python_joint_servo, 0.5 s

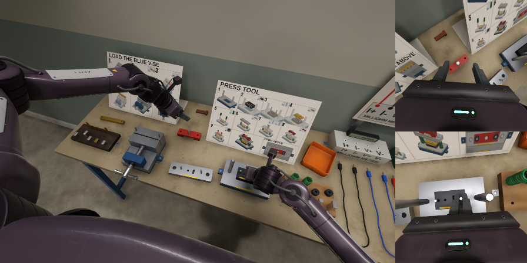R joints 18 32 -51 98 -22 -64 -102, 495 -101 923, 49 0 -87, 0 -100 0, 7. L joints 88 56 -112 86 -33 5 -98, 613 254 1043, 42 -35 -84, -64 -77 0, 57. Torso joints 914. Base. Camera 127 25 1617, 57 19 -80, 32 -95 0
right.servo_j([0.308, 0.554, -0.897, 1.718, -0.389, -1.121, -1.781])
right.gripper.move(0.007)
left.servo_j([1.528, 0.977, -1.956, 1.509, -0.576, 0.089, -1.703])
left.gripper.move(0.057)
torso.move(0.914)
base.move(0.000, 0.000, 0.000)

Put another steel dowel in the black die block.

right.servo_j([0.319, 0.555, -0.927, 1.694, -0.361, -1.102, -1.786])
right.gripper.move(0.000)
